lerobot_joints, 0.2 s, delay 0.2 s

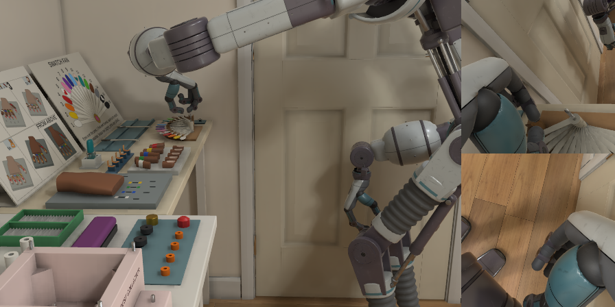R joints -9 13 -16 109 3 -75 8, 166 -155 446, -62 -13 -77, 75 17 -63, 37, tips 21 29 153, 30 87 155, 6 87 154. L joints 90 40 -74 77 113 -76 -87, 741 153 845, 2 -9 -100, 40 92 -8, 1, tips 24 -42 133, 27 -72 135, 9 -55 87. Torso joints 462. Base. Camera -383 1488 1204, 55 -79 -28, -82 -57 -2
{"right_j1.pos": -8.6, "right_j2.pos": 13.1, "right_j3.pos": -16.4, "right_j4.pos": 108.6, "right_j5.pos": 2.6, "right_j6.pos": -74.9, "right_j7.pos": 7.8, "right_grip.pos": 31, "right_thumb_x.pos": 21.3, "right_thumb_y.pos": 29.2, "right_thumb_z.pos": 153.3, "right_index_x.pos": 29.7, "right_index_y.pos": 86.9, "right_index_z.pos": 154.6, "right_middle_x.pos": 6.0, "right_middle_y.pos": 87.0, "right_middle_z.pos": 154.4, "left_j1.pos": 90.1, "left_j2.pos": 40.0, "left_j3.pos": -74.3, "left_j4.pos": 76.6, "left_j5.pos": 113.0, "left_j6.pos": -76.3, "left_j7.pos": -86.6, "left_grip.pos": 1, "left_thumb_x.pos": 23.7, "left_thumb_y.pos": -42.2, "left_thumb_z.pos": 133.0, "left_index_x.pos": 26.8, "left_index_y.pos": -72.2, "left_index_z.pos": 135.5, "left_middle_x.pos": 9.0, "left_middle_y.pos": -54.5, "left_middle_z.pos": 87.1, "t1.pos": 461.6, "forward.pos": 0.0, "left.pos": 0.0, "turn_left.pos": 0.0}

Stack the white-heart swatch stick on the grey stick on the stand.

{"right_j1.pos": -8.6, "right_j2.pos": 13.1, "right_j3.pos": -16.4, "right_j4.pos": 108.6, "right_j5.pos": 2.5, "right_j6.pos": -74.9, "right_j7.pos": 7.8, "right_grip.pos": 31, "right_thumb_x.pos": 21.5, "right_thumb_y.pos": 29.2, "right_thumb_z.pos": 153.3, "right_index_x.pos": 29.6, "right_index_y.pos": 86.9, "right_index_z.pos": 154.0, "right_middle_x.pos": 6.0, "right_middle_y.pos": 87.1, "right_middle_z.pos": 154.4, "left_j1.pos": 91.9, "left_j2.pos": 41.3, "left_j3.pos": -73.0, "left_j4.pos": 76.3, "left_j5.pos": 112.4, "left_j6.pos": -72.8, "left_j7.pos": -77.4, "left_grip.pos": 0, "left_thumb_x.pos": 23.7, "left_thumb_y.pos": -42.9, "left_thumb_z.pos": 133.5, "left_index_x.pos": 26.3, "left_index_y.pos": -73.1, "left_index_z.pos": 135.4, "left_middle_x.pos": 9.0, "left_middle_y.pos": -54.5, "left_middle_z.pos": 92.3, "t1.pos": 461.7, "forward.pos": 0.0, "left.pos": 0.0, "turn_left.pos": 0.0}
